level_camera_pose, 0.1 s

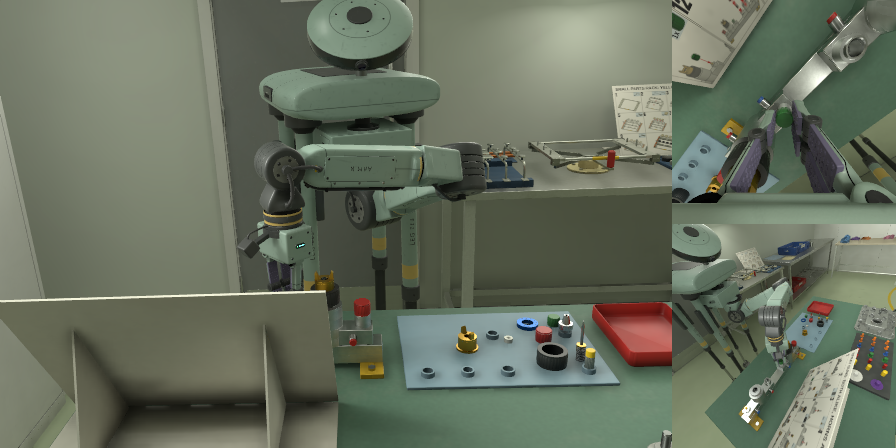R -101 461 934, 0 100 -1, -65 0 76, 20. Base. Camera 1425, -2 32 95, 100 5 0
R475615484500600499435500576020 B500500500

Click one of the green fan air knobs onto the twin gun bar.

R475615483500600500435500576010
